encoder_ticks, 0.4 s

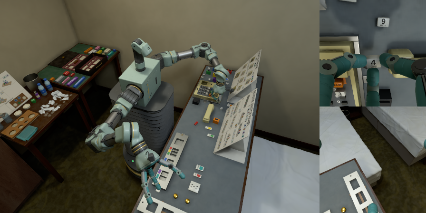R joints 152 82 -112 88 -142 91 -58, 485 -684 436, 76 -43 -49, -64 -63 -44, 142, tips 0 -82 147, 71 41 147, -71 41 147. L joints 97 42 -102 97 -116 99 -38, 520 231 74, 0 0 -100, 47 -88 0, 14, tips 0 19 146, 14 -10 145, -9 -5 142. Torso joints 289. Base. Camera 640 -961 1182, -32 62 -71, 91 41 -6
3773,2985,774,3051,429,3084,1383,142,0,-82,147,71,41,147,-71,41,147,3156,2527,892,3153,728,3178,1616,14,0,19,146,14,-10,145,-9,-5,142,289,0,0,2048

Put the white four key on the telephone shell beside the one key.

3772,2984,773,3050,430,3082,1384,142,0,-82,147,71,41,147,-71,41,147,3212,2736,865,3326,710,3209,1574,0,0,13,143,10,-2,141,-8,-4,142,289,0,0,2048
